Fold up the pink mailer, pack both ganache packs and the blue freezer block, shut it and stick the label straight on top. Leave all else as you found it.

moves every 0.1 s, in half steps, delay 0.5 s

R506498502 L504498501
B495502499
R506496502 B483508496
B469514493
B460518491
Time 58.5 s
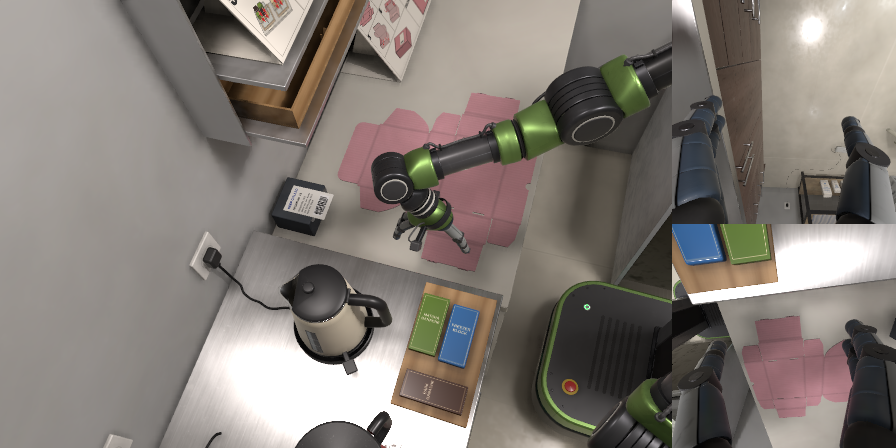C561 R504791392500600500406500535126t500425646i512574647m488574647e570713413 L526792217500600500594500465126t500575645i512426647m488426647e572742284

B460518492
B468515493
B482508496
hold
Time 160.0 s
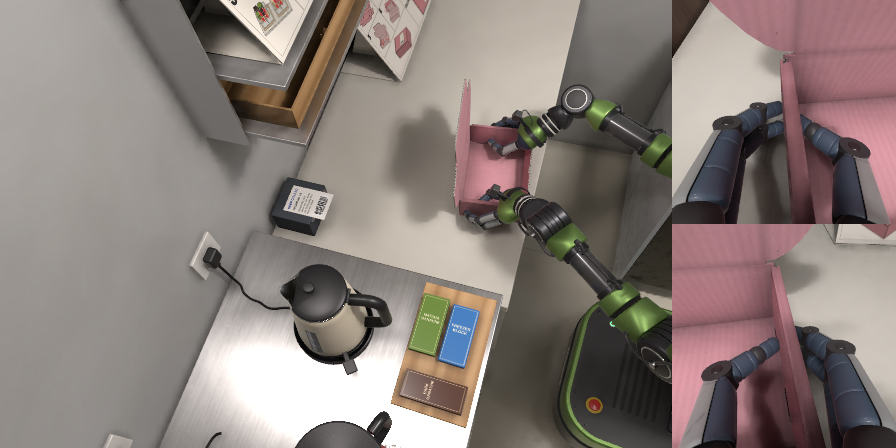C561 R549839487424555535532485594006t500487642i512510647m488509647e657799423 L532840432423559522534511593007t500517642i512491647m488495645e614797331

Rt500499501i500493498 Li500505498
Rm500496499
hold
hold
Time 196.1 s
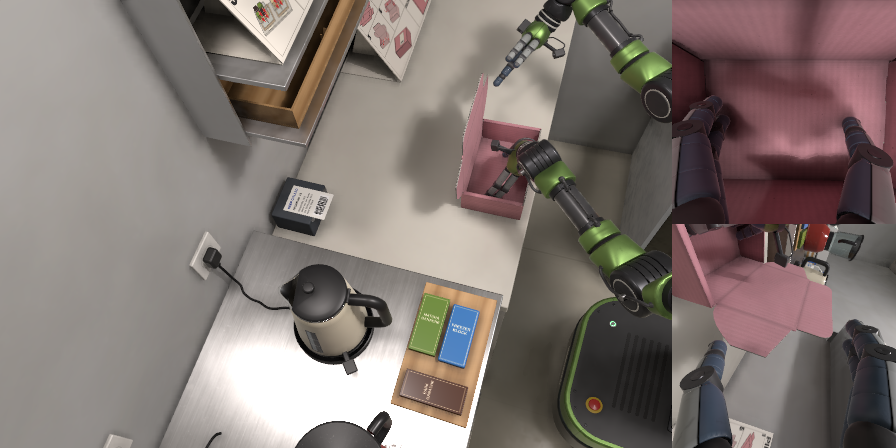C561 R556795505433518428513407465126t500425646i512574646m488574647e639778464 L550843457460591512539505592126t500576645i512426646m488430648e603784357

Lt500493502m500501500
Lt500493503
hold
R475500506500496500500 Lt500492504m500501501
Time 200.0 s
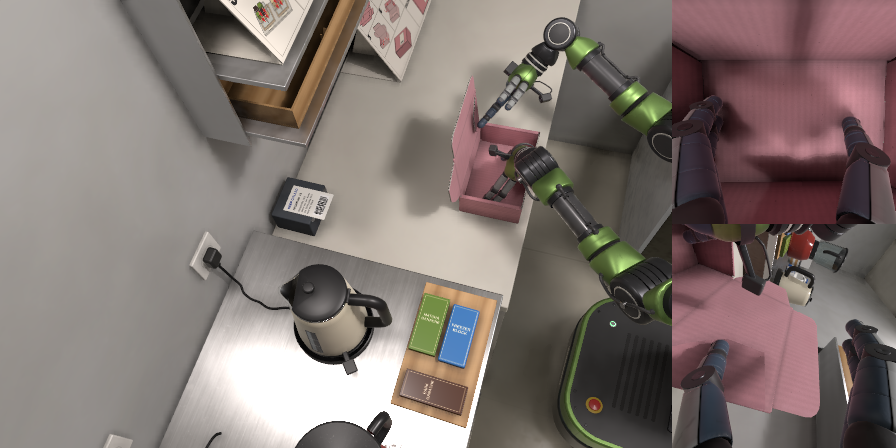C561 R546795475435506424526408470126t500426646i512574646m488574647e641789445 L549843456461591514540503592126t500576645i512426646m488424646e603785355

R505498551
R501498529 Lt500490504m500517506
hold
Lt500489504m500518506
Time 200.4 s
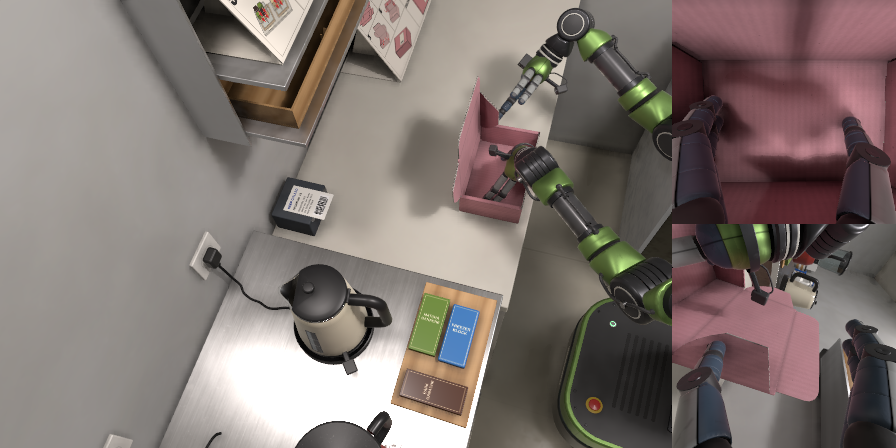C561 R555795479435513425519408467126t500424645i512574646m488574647e644790446 L549843456461591514540503592126t500576645i512426646m488424646e603785355

hold
hold
Lm500519506
R499500498499500498500
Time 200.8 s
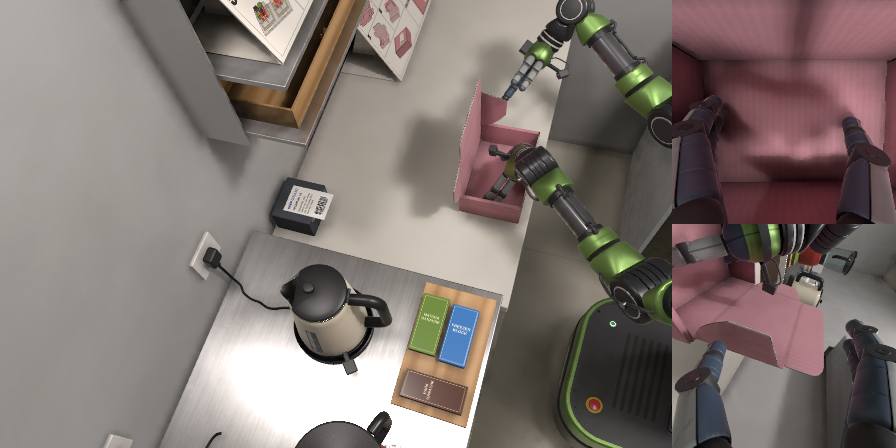C561 R557795487436517425516408465126t500425645i512574646m488574647e641786453 L549843456461591514540503592126t500576645i512426646m488424646e603785355

R498500497
Lm500520506
Lt500488504
hold
Lm500521505
hold
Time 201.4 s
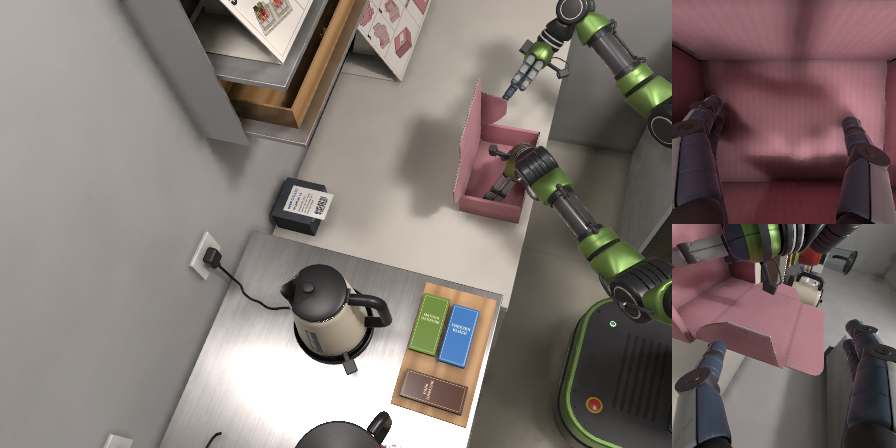C561 R557795487436517425515407466126t500425645i512574646m488574647e641786453 L549843456461591514540503592126t500576645i512426646m488424646e603785355

R512502499499504498500t500507500i500494500m500494500 L502516489t500488501i500507500m500516502
R551504502495516496500t500513500i500488500m500488500 L506486488t500486501i500513500m500516501
R587506501485532493500t500513500i500488500m500488500 L511452487i500512500
R600510499471556487500t500508500i500493500 L513420491t500487500i500511499m500513500
R590514491459576481500t500507502i500495501m500495501 L516400491t500489500i500512500m500511500
R578522485448584476500t500503500i500497500m500497500 L516400491501500504500t500489500i500512500m500512500
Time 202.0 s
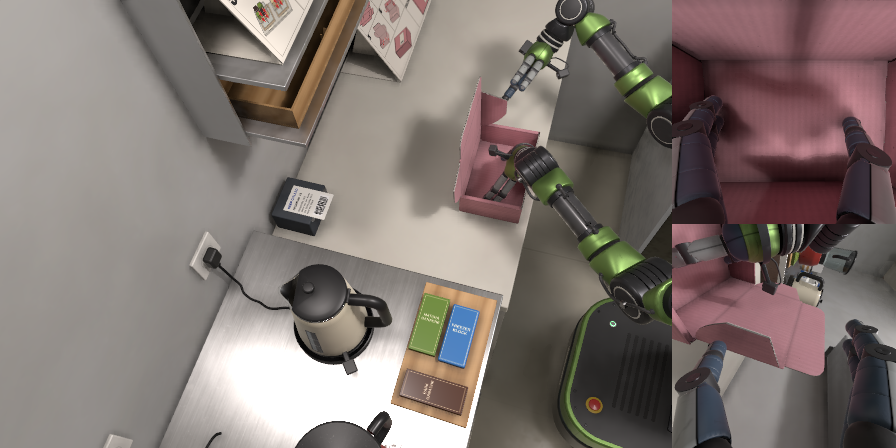C561 R557795487436517425515407466126t500426645i512573647m488573647e642786452 L549843456461591514540503592126t500575645i512428647m488426646e603785355

R558530475440584475500t500508501i500494501m500495501 L512404486503498508500t500488500i500513500m500512500
R527538458433578472500t500498499i500501499m500501499 L506414471505496514500t500489500i500512500m500512500
R492540439426572470500t500502500i500498500m500498500 L499426451506496518500t500489500i500512500m500512500
R465536424424566467500t500497499i500501499m500500499 L491446430506496522500t500489500i500512500m500512500
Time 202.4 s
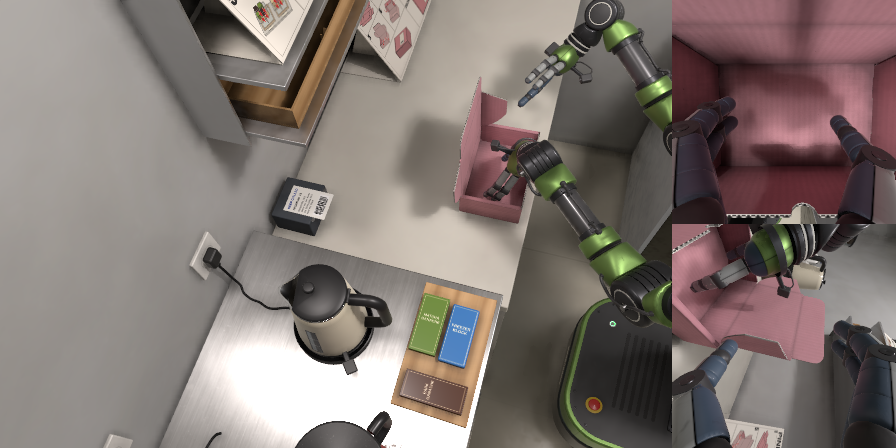C561 R572797488417513445499402478105t500439646i512561647m488561647e655795440 L551832455461591513540504592098t500558646i512443646m488443647e604786354

R448532419423564462500 L484466417506496522500t500489500i500512500m500512500
R439532420423562459500 L474490413506496522500t500488500i500512500m500512500
R435540428424562454500m500501500 L463512423508496524500t500489500i500505500m500505500
R436552443426562450500 L453540450508494524500t500494500i500505500m500505500
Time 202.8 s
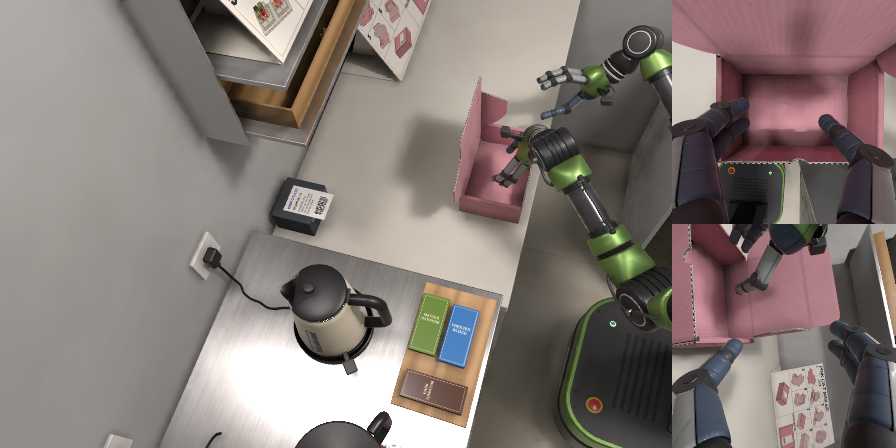C561 R577803483402516486481405523099t500442646i512558647m488558647e665800419 L552816450455588515538504592070t500545646i512458646m488458647e607788350

R438560459429562447500 L447562474507494522500t500498500i500501500m500501500
R444566474433564445500 L448576496505496521500t500496498i500505499m500505499
R451570484436566443500 L452578503506498518500t500499500i500501500m500501500
R463570490439566440500 L462570506t500496499i500502500m500503500
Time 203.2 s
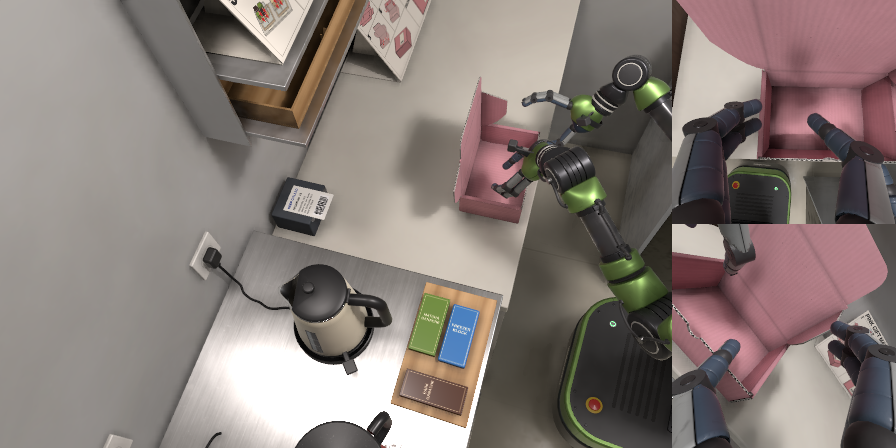C561 R567810469409539512480433571100t500441645i512558646m488557647e668800412 L547813436443580518536505593044t500532646i512471647m488470647e612794337

R471572494447560445500 L471560504t500500501i500500501m500500501
R480584497466542460500 L476552505t500498500i500502500m500502500
R484592499482522479500 L481544504501500502500t500501500i500501500m500501500
R492586499 L488526504
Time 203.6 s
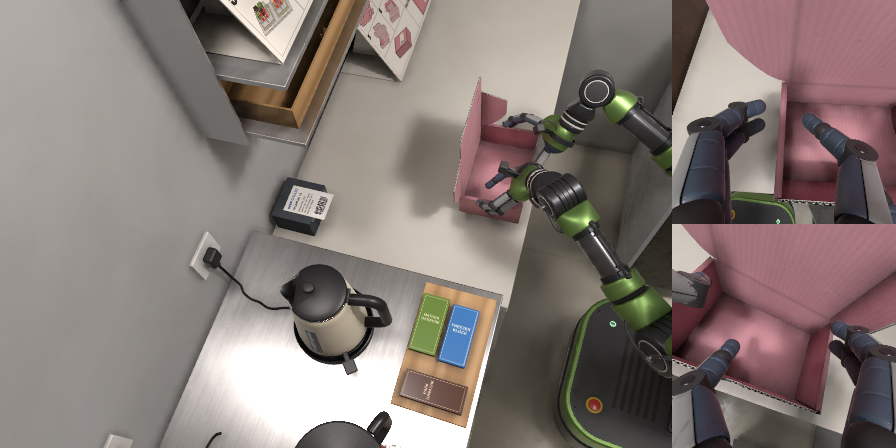C561 R557822464434573520499473596100t500441645i512558646m488558647e659799419 L538824434432571519532506594037t500527645i512473646m488473646e613796333

R496564501 Lt500501500
R500538500
hold
Rm500499501
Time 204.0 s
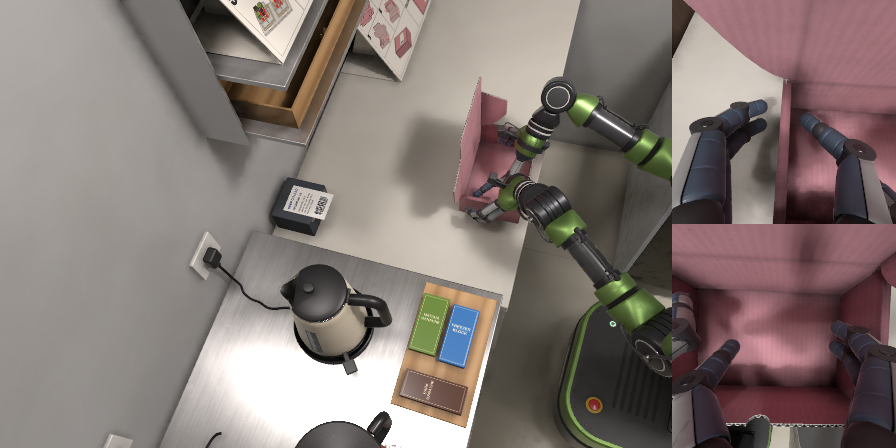C561 R553836464461591514522494597100t500441645i512558646m488558647e650797424 L533834435431570519532505595036t500526645i512474647m488474647e612796334

Rt500500501
Rm500498501
hold
hold
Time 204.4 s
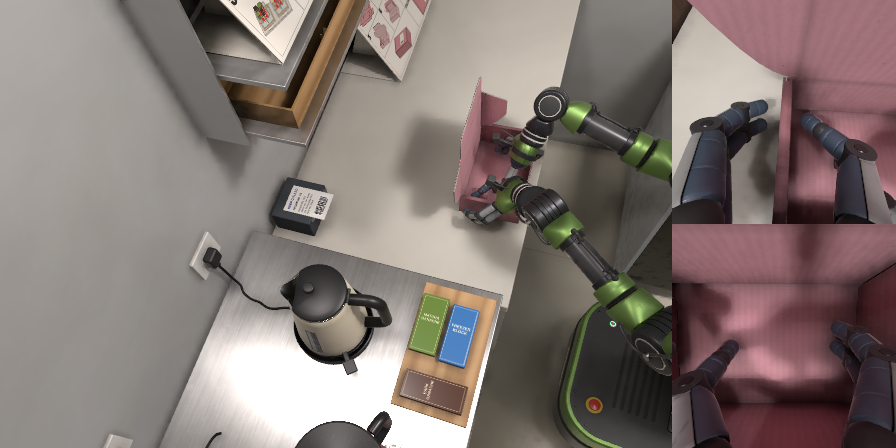C561 R552842464461591513523496597101t500441645i512558646m488559646e648797425 L532836435430569520532505595036t500527645i512474647m488474647e611795335

Rt500501502m500498502 L497502502
L495502504
hold
hold
Rt500501501
